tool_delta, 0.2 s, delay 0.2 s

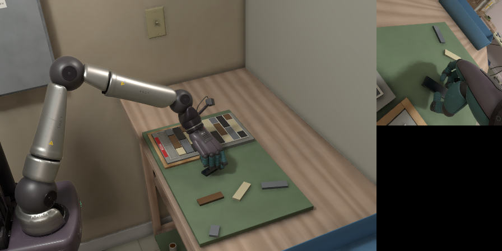R 15 938 1153, 0 100 0, 68 0 -73, 16, tips 17 25 107, 17 68 108, 6 44 74, -10 41 66, -21 39 59. Base. Camera 969, -4 56 83, 100 7 0

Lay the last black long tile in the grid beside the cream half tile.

R500500505500500500501t500500500i500499500m500500500r500500500l500500500 B500500500
